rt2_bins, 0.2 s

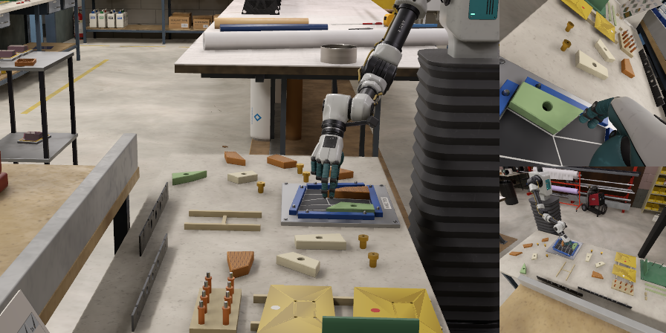R 547 -473 845, -1 -2 -100, 97 -23 0, 81, tips 15 -1 124, 24 95 126, 6 95 126, -10 40 66, -21 39 59. Base. Camera 2615 -598 1473, -96 -4 -27, -5 100 1

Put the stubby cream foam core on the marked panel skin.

0 102 104 127 128 128 108 10 128 128 128 128 130 127 128 128 128 128 128 128 128 128 128 128 128 128
